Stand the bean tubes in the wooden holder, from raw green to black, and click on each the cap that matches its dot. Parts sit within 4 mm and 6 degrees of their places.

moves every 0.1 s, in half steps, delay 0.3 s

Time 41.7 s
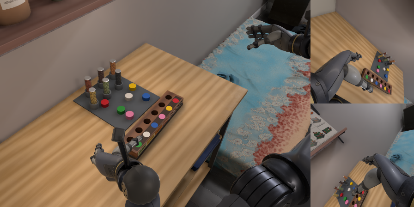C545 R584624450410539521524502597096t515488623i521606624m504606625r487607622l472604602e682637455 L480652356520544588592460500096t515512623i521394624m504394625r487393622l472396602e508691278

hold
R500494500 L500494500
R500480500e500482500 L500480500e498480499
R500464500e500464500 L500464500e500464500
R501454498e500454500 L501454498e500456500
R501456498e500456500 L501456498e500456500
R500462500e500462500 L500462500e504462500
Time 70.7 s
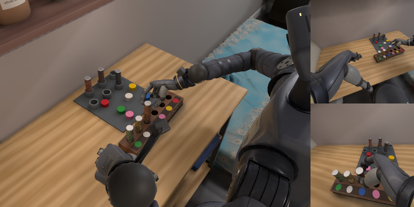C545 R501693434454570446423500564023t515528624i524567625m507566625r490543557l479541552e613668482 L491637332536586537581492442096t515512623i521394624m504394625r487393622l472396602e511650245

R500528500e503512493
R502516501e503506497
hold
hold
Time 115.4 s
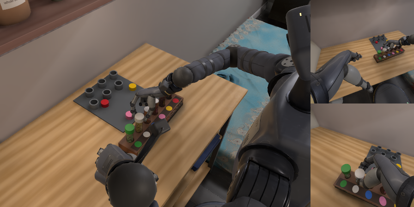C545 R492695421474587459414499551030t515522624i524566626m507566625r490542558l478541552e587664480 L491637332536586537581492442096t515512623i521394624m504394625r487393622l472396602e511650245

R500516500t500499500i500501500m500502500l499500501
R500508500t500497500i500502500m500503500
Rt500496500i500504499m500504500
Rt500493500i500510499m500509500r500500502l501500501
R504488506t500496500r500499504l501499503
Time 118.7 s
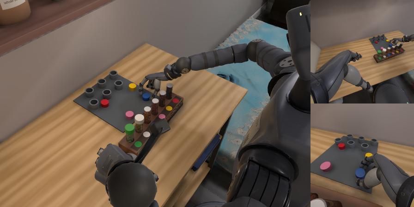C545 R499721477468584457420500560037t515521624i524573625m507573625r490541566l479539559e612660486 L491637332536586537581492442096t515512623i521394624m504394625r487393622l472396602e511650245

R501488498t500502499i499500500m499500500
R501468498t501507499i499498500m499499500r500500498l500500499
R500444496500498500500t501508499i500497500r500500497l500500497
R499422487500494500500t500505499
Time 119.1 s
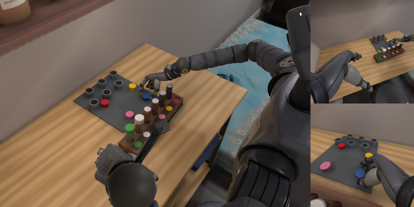C545 R499721477468584457420500560032t515523625i524570625m507569625r490541566l479539559e612660486 L491637332536586537581492442096t515512623i521394624m504394625r487393622l472396602e511650245

R501414472500490500500t500505499i500496499m500497499r499500497l500500497
R500416454500486500500r499500497
R500426437500484500500t500506499i499496499r500500497l501501498
R502440423500484500500t500507499i499496499r500500497l501501498e490484504
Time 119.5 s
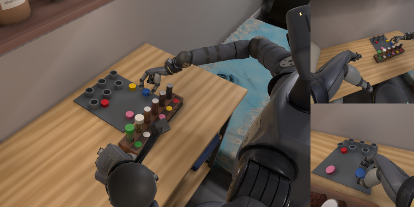C545 R499710475468584456419500559030t515525624i524571626m506570626r491541564l479539557e613656487 L491637332536586537581492442096t515512623i521394624m504394625r487393622l472396602e511650245

R502454412498484499500t501508498m500497498l501501498e483488504
R501466405498484499500t501509498i499495499m500496498r500501497l500501498
R502474403500484500500m500496499
R501480405500486500500
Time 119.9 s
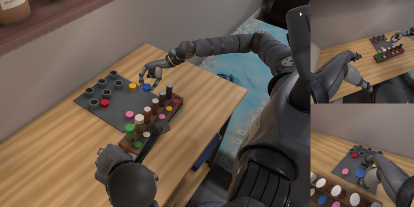C545 R499694463473584453413500550030t515525624i524570625m506569625r490540560l479540554e613652489 L491637332536586537581492442096t515512623i521394624m504394625r487393622l472396602e511650245

R502492418500490500500r500501498l500501499
R501508440
R502518464498498499500
R502516486
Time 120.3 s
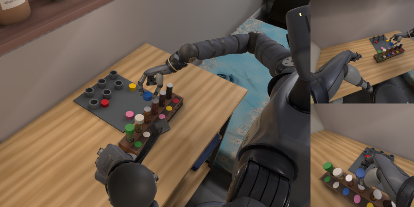C545 R500688442479584451408500540030t515525624i523570625m506569625r490541558l479541552e607652489 L491637332536586537581492442096t515512623i521394624m504394625r487393622l472396602e511650245

R501510498
R500504500
hold
hold
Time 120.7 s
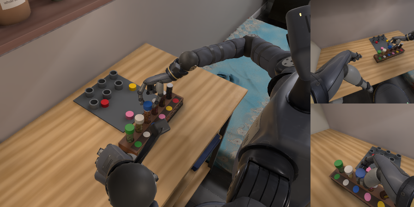C545 R500691433480584450407501538030t515525624i523570625m506569625r490542556l478542551e604656487 L491637332536586537581492442096t515512623i521394624m504394625r487393622l472396602e511650245

hold
R499502502501500503500
R501504503502500505500
R502506501
R500508500
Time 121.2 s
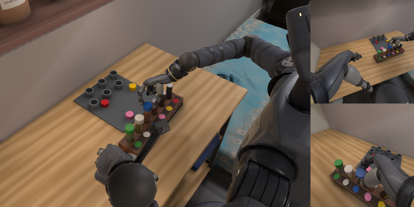C545 R500691433480584449407501538030t515525624i523570625m506569625r490542556l478542551e604656487 L491637332536586537581492442096t515512623i521394624m504394625r487393622l472396602e511650245

R500512500
R500514500t500508499r499501499
R500510500
hold
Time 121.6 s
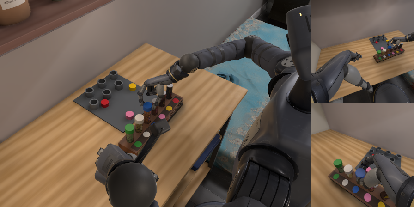C545 R500692433478584450407498537030t515525624i523570625m506569625r490542556l478542551e605657487 L491637332536586537581492442096t515512623i521394624m504394625r487393622l472396602e511650245

hold
hold
R500506500t500504499i500497499m500498499
R500514500t501500500i500499500m500499500
